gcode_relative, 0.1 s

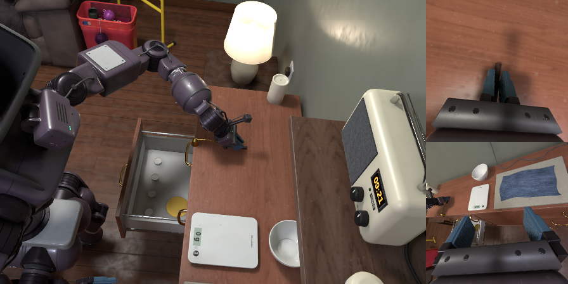R 505 -389 1105, 82 25 -52, 16 -96 -22, 94. L 812 278 826, 65 1 -76, 1 -100 -1, 12. Camera 659 -554 1945, 4 60 -80, 99 6 9

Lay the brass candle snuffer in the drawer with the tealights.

T2 G91 G1 X-3.1 Y-0.1 Z8.0 A0.0 B0.0 C0.0 S0.4
